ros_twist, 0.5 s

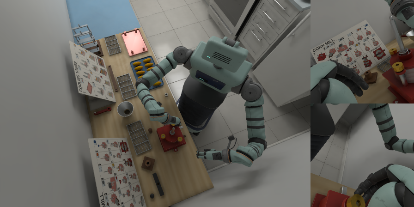R 488 -46 142, 0 0 -100, -44 90 -1, 18, tips 10 22 104, 18 53 105, 3 52 105. L 549 161 181, -5 -42 -91, -75 62 -25, 32, tips 13 -17 105, 18 -62 105, 3 -61 105. Base. Camera 743 22 1047, -31 -24 -92, -55 83 -3

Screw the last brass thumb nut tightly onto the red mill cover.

right_twist: {linear: {x: 0.002, y: 0.000, z: 0.000}, angular: {x: 0.00, y: 0.02, z: -0.81}}
right_gripper: {position: 0.002}
right_thumb: {thumb_x: 0.005, thumb_y: 0.020, thumb_z: -0.013}
right_index: {index_x: -0.001, index_y: -0.011, index_z: -0.006}
right_middle: {middle_x: -0.001, middle_y: -0.008, middle_z: -0.004}
left_twist: {linear: {x: 0.000, y: -0.001, z: 0.000}, angular: {x: 0.00, y: 0.00, z: 0.00}}
left_gripper: {position: 0.032}
left_thumb: {thumb_x: 0.000, thumb_y: 0.000, thumb_z: 0.000}
left_index: {index_x: 0.000, index_y: 0.000, index_z: 0.000}
left_middle: {middle_x: 0.000, middle_y: 0.000, middle_z: 0.000}
cmd_vel: {linear: {x: 0.000, y: 0.000}, angular: {z: 0.000}}
